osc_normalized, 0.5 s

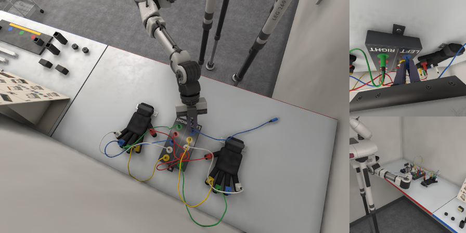R 744 72 916, 55 39 -73, -59 81 -1, 11. Base. Camera 873 119 1534, -21 -21 -95, -50 86 -7

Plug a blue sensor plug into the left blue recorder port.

[-0.004, 0.000, -0.143, 0.000, 0.000, 0.000, 0.99, 0.000, 0.000, 0.000]
